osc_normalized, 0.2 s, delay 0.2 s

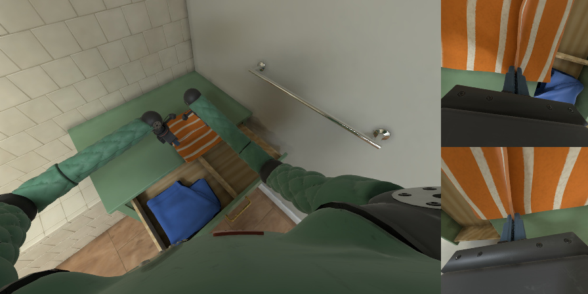R 794 -80 867, 3 -27 -96, 86 49 -11, 3. L 692 101 867, 6 -31 -95, -87 -49 11, 3. Base. Camera 134 -12 1606, 54 -12 -83, -21 -98 0

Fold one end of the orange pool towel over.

[0.000, 0.000, 0.000, 0.000, 0.000, 0.000, 0.94, 0.000, 0.000, 0.000, 0.000, 0.000, 0.000, 0.94, 0.000, 0.000, 0.000]
